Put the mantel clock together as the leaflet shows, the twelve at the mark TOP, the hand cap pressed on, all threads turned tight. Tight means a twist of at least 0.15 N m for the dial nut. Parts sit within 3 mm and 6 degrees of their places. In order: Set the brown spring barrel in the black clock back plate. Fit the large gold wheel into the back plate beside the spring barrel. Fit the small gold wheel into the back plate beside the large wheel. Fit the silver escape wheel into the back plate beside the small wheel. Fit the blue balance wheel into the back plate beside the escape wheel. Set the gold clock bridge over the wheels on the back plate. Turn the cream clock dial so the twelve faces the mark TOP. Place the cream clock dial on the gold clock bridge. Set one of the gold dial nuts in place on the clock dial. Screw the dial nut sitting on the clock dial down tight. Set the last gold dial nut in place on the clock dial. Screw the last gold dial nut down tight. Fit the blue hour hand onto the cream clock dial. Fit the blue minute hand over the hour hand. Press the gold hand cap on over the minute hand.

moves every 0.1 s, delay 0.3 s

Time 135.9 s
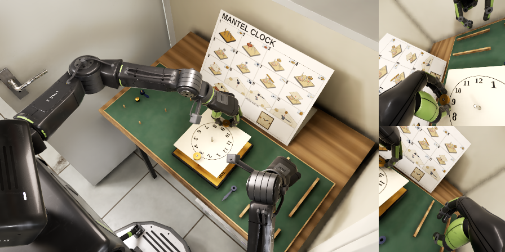C560 R540718327500600500568500574029t514525624i524568625m506568625r490540566l479539560e515712247 L511724380501600501400501505023t517472624i524434625m506434625r490457556l478458551e411672394

Lr500500503l500501504
Lr500500502l500500502
Lr500500502l500500502
L504499500r500500502
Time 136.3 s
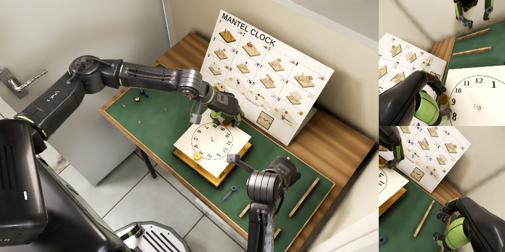C560 R540718327500600500568500574029t514525624i524568625m506568625r490540566l479539560e515712247 L511724380501600501400501505036t516479624i524428625m506428625r490459562l478460556e411672394

L510500500r500500502
L512500504r500500502l500500502
L511499510
L513498508t500495500r500500501
L516498501l501501501
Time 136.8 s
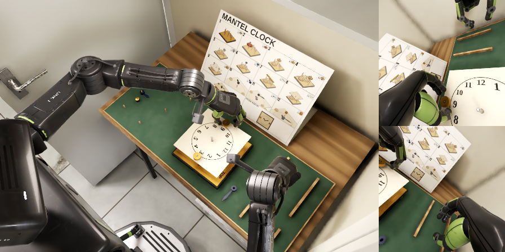C560 R540718327500600500568500574029t514525624i524568625m506568625r490540566l479539560e515712247 L514724380501600501400501505038t515481625i524428625m506428625r490459564l478460558e414673392

L515498492t502492499
L510498486t503494499
L502498482t505494499
L492499482t506498500
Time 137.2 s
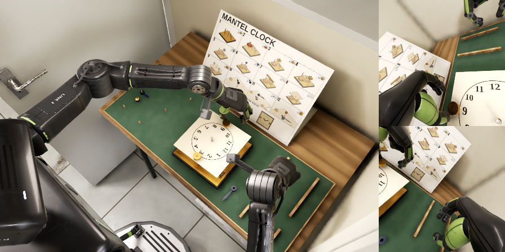C560 R540718327500600500568500574029t514525624i524568625m506568625r490540566l479539560e515712247 L519724383501600501400501504038t512481625i524428625m506428625r490459566l479461560e420673389

L484499490t504501501
L481499499t501504501
L483500507t499505501
L488500514t497506501
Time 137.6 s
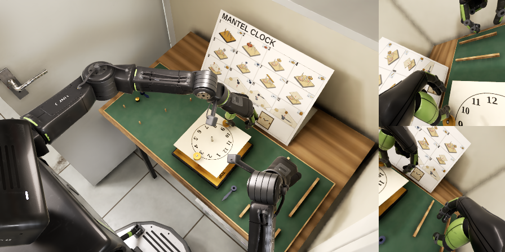C560 R540718327500600500568500574029t514525624i524568625m506568625r490540566l479539560e515712247 L520724376501600501400501505031t517473623i524428625m506428625r490459566l479461560e419673389

L496500517t494507501
L504499519500500500500t491505500e506499497
L512499513t489499499e513496493
L518498504t492494499e518498489
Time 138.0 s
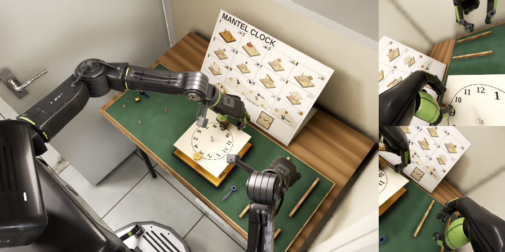C560 R540718327500600500568500574029t514525624i524568625m506568625r490540566l479539560e515712247 L514724379501600500400501505035t523478625i524428625m506428625r490459566l479461560e415673392

L516498492t497494499e516500489
L510498485t500495500
L500498484t503497500
L491499485t504499500
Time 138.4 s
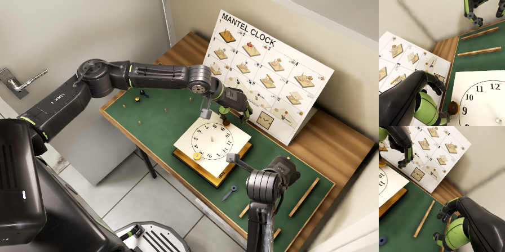C560 R540718327500600500568500574029t514525624i524568625m506568625r490540566l479539560e515712247 L520724383501600500400501504038t511481624i524428625m506428625r490459566l479461560e420673388

L484499491t506502501
L480500498t506506501
L481501507t504509502
L485501515t500512502
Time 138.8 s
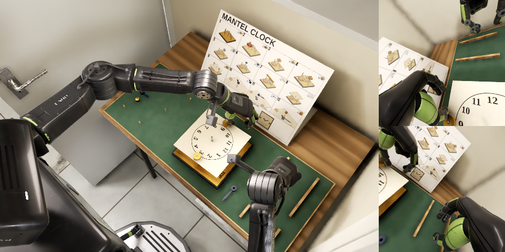C560 R540718327500600500568500574029t514525624i524568625m506568625r490540566l479539560e515712247 L520724376501600500400501505029t511472623i524428625m506428625r490459566l479461560e419672389

L494501519t496512502
L503501520t492509501
L512499513t490502500
L516499503t492496499
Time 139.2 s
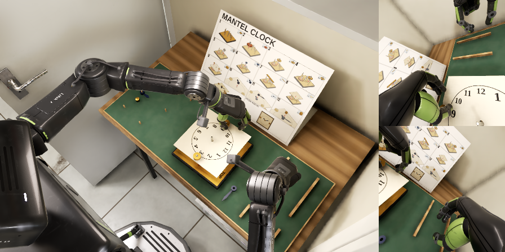C560 R540718327500600500568500574029t514525624i524568625m506568625r490540566l479539560e515712247 L515724378501600500400501505035t523478624i524428625m506428625r490459566l479461560e415673392

L515499493t496494499
L510498486t500493499
L500498483t503494500e504497498
L491498483t507495500
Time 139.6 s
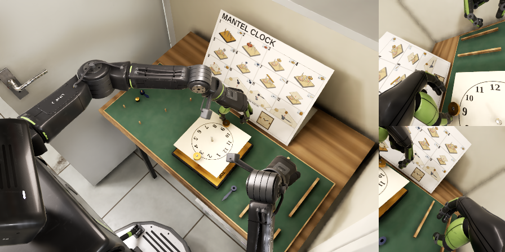C560 R540718328500600500568500574029t514525624i524568625m506568625r490540566l479539560e515712247 L520724383501600500400501504042t511485625i524428625m506428625r490459566l479461560e420673388

L484499489t509500501
L480500497t508505502
L481501507t505508502
L485501515t501511502
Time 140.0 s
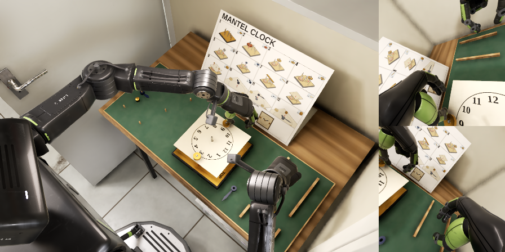C560 R541718327500600500568500574029t514525624i524568625m506568625r490540566l479539560e515712247 L520723376501600500400501505029t511472623i524428625m506428625r490459566l479461560e419672389

L494501519t497510501
L503501519t493508501
L511500513
L516499504t491495499
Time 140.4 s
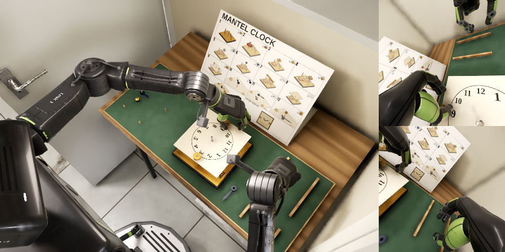C560 R540718327500600500568500574029t514525624i524568625m506568625r490540566l479539560e515712247 L515724379501600500400501505035t523478625i524428625m506428625r490459566l479461560e415673392

L515498494t495491499
L511498486t499489499
L502498482t504490499
L492499483t506495500e497497503
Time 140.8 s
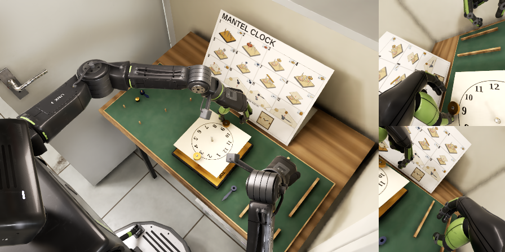C560 R540718327500600500568500574029t514525624i524568625m506568625r490540566l479539560e515712247 L519724383501600500400501504045t511488625i524428625m506428625r490459566l479461560e420673388

L484499489t507499500
L480499498t505502501
L481500508t503506501
L485500515t500510502
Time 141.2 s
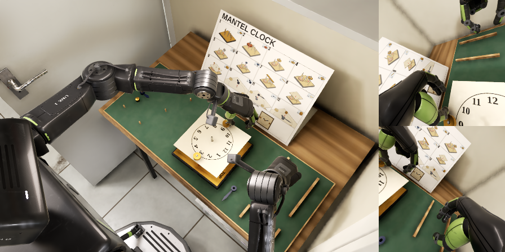C560 R540718327500600500568500574029t514525624i524568625m506568625r490540566l479539560e515712247 L520724376501600500400501505030t513473623i524428625m506428625r490459566l479461560e419672389

L494500519t495511502
L503501520t491510501
L512500515t490503500
L518499505t491496499
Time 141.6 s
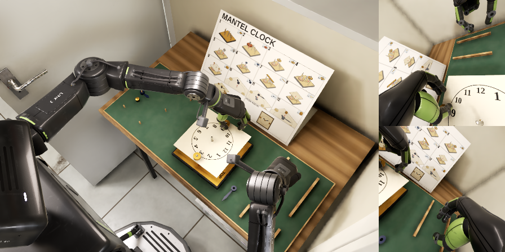C560 R540718327500600500568500574029t514525624i524568625m506568625r490540566l479539560e515712247 L514724378501600500400501505033t524476624i524428625m506428625r490459566l479461560e414672392

L517498493t496494500
L512498485t499494500
L501498482t502495500
L490498482t504497500
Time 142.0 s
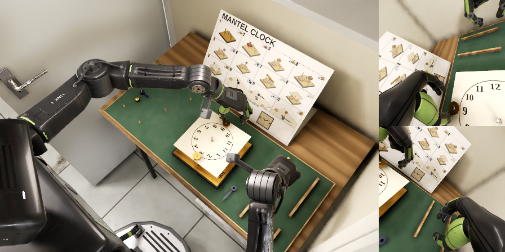C560 R540718328500600500568500574029t514525624i524568625m506568625r490540566l479539560e515712247 L520724383501600500400501505041t512484624i524428625m506428625r490459566l479461560e420673388

L481499490e488498509
L477500497t503503501e482496512
L478499509t501505501e483499511
L482500517t499507501e483501509
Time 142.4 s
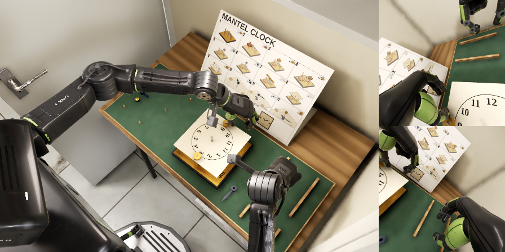C560 R540718327500600500568500574029t514525624i524568625m506568625r490540566l479539560e515712247 L520724376501600500400501505031t513474624i524428625m506428625r490459566l479461560e419672389

L488499514t498504500
L492500506500499500500t498499500i500502500m500502500
L495500500500485500500t500493499l500500499e496508500
L497500499500467500500t500497499i500502500e504510496
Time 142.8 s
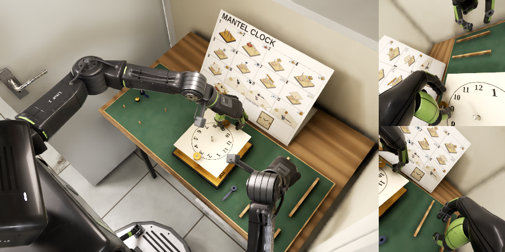C560 R540718327500600500568500574029t514525624i524568625m506568625r490540566l479539560e515712247 L512724379501600501400501504036t516479625i524428625m506428625r490459566l479461560e412671394

L498499499500458500500t501494499i500502500m500502500
L499499499500457500500t500501500i500501500m500500501
L499499500500457500500m500499500
L499498500501458500500m500499500
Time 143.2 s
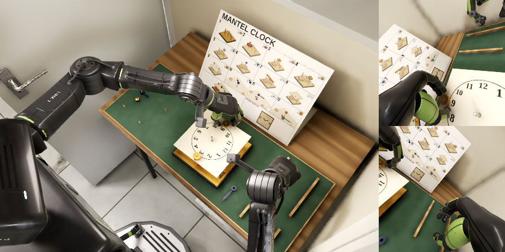C560 R540718327500600500568500574029t514525624i524568625m506568625r490540566l479539560e515712247 L511724380501600500403501474030t515475624i524430625m506430625r490459566l479461559e413674393

L499498500501472500500
L499498499501488500500
hold
L498499500500500500500
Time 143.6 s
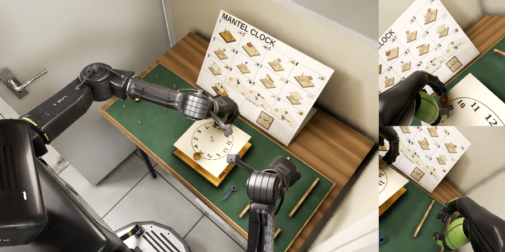C560 R540718327500600500568500574029t514525624i524568625m506568625r490540566l479539560e515712247 L511724380500600500435500424030t515476624i524431625m506430625r490459566l479461559e421676387

hold
hold
Lt500496500i500504500m500505500
Lt500494500i500505500
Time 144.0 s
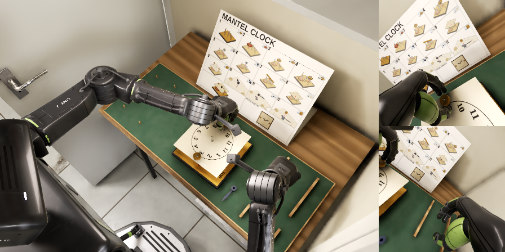C560 R540718327500600500568500574029t514525624i524568625m506568625r490540566l479539560e515712247 L511724380500600500439501421031t515476624i524431625m506430625r490459566l479461559e422676386

L498499499t501486497i499506499m500507498r500500499l500499499
Lt500497500i500505500m500505500r500500501l500500501
Lt500503500m500502500l500500501
Lt501489497i500505498m499505498r500500499l500500499
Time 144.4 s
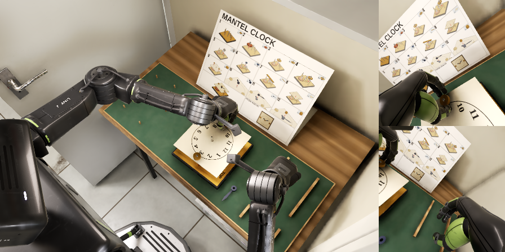C560 R540718327500600500568500574029t514525624i524568625m506568625r490540566l479539560e515712247 L511724380500600500439500421020t515470624i523436625m506435625r490459565l479461559e422676386

Lt503473490i498511496m499512495r500500497l501500497
Lt504463483i497517493m499517492
L498499500500501500500r500500497l501499497
L499499501500510500500t504465483i497519493m499519491r500500497e494496505
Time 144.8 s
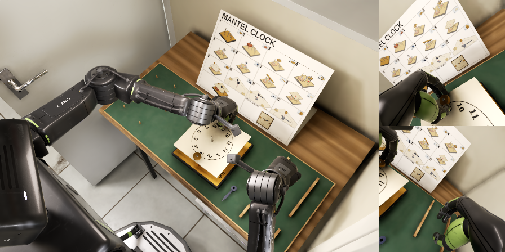C560 R540718327500600500568500574029t514525624i524568625m506568625r490540566l479539560e515712247 L511725380500600500439500421016t516469623i524438625m506437625r490459564l479461558e422676386

L499498501500520500500l500500498
L498498501500525500500t503465483r499500497l500500498
L498499501500526499500m502516492l500500498
L499499501500527499500
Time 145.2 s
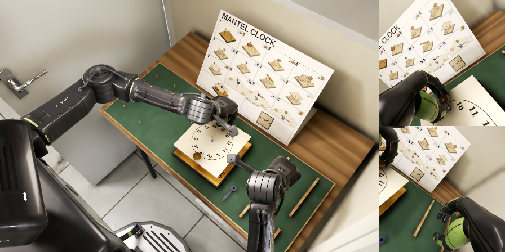C560 R540718327500600500568500574029t514525624i524568625m506568625r490540566l479539560e515712247 L511724380500600501428500431014t517468623i523438625m504439624r491460561l479460555e419675388

L499499500500527500500t502465483m501514493r500499498l500499498
L500499500500527500500t501467485i497518493m500513494r500499498
L500499500500526500500t500475490i498514495m500510496r500499498l500499498e494497504
L499499500500526499500t500475490m500509496r500499498l500499499
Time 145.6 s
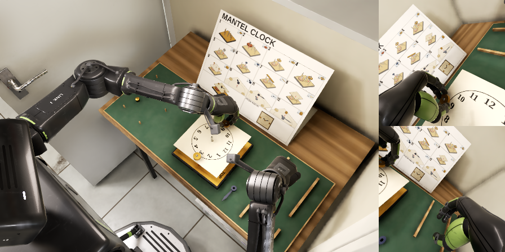C560 R540718327500600500568500574029t514525624i524568625m506568625r490540566l479539560e515712247 L510724380501600501407501464014t516468624i524438625m506439624r490460558l479460553e413675392

L499499500499526499500t501472488i497515494m500511495
L500499500499526500500t501473489i497514495r500498499
L500499500500526500500
L500499499501527500500t503468486i497516494m500513494
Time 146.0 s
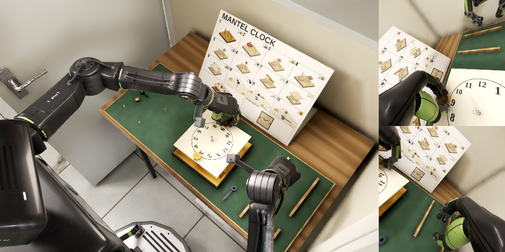C560 R540718327500600500568500574029t514525624i524568625m506568625r490540566l479539560e515712247 L511724380501600500400501502014t515468623i524438625m506439624r490458556l478458551e411674394

L499499499500527500500t503467484i497517493m499514493
L499499499500527500500
L500499499500526500500t503467485
L500499499500517500500
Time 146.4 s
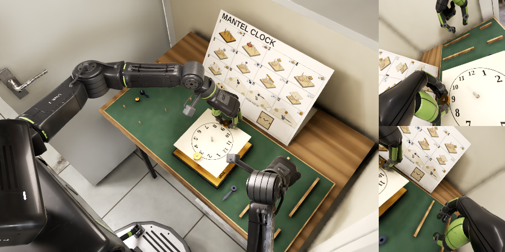C560 R540718327500600500568500574029t514525624i524568625m506568625r490540566l479539560e515712247 L511724380501600500408501540014t515468623i525439625m506439624r490457556l478458551e414676392

hold
hold
hold
hold
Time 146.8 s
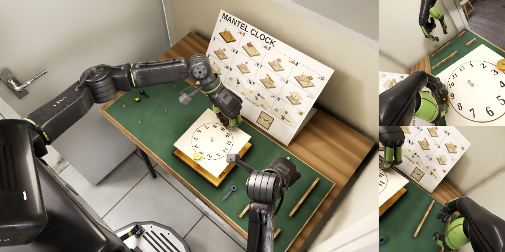C560 R540718327500600500568500574029t514525624i524568625m506568625r490540566l479539560e515712247 L511724380501600500421501561013t514467623i525439625m505440624r490457556l478458551e418677388

Lt502481493i497509497m501507497
Lt500498500i500501500m500501500
Lt500502500i500498500m500498500
Lt500503500i500496500m499496500
Lt500506499i500493500m500493500r500501502l500501501
L498499499t500506500i499494500m501494501r500502504l500501504
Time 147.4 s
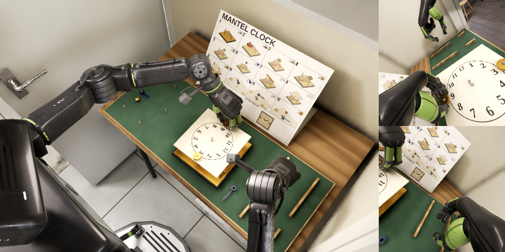C560 R540718327500600500568500574029t514525624i524568625m506568625r490540566l479539560e515712247 L511724380501600500421501561017t514470624i526438625m505439624r490457556l478458551e419677388

Lr500503505l500501503
Lt501501501m501498501r500501506l501501505
L498499500500493500500i499500500l500500503
L498499500500477500500m501499500r500500504l500500503e485496510
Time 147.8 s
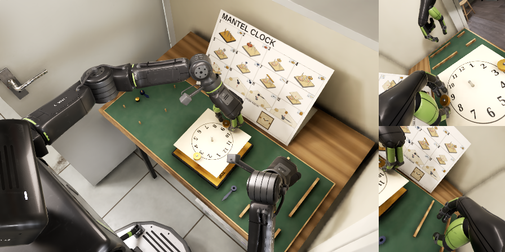C560 R540718327500600500568500574029t514525624i524568625m506568625r490540566l479539560e515712247 L511724380501600500421501561030t514476624i525431625m505432625r490459560l478460554e419677388

L498499500500465500500l500500502
L497499499500462500500r500500502e484494510
L498499498500461499500r500500501e492507503
L499499499500459499500
